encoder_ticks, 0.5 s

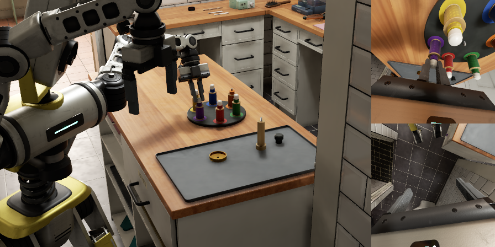R joints 152 -6 -131 51 -18 105 -137, 404 1 432, 0 0 -100, 0 100 0, 110. L joints 79 128 -102 52 137 -91 -117, 12 687 93, 42 -29 -86, 59 81 2, 16. Torso joints 389. Base. Camera 1071 -747 848, -56 71 -43, 80 60 -5
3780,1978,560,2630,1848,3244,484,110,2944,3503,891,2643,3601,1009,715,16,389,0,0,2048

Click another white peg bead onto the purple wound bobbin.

3775,1964,561,2606,1849,3256,485,110,2962,3489,864,2629,3591,1016,708,0,387,0,0,2048
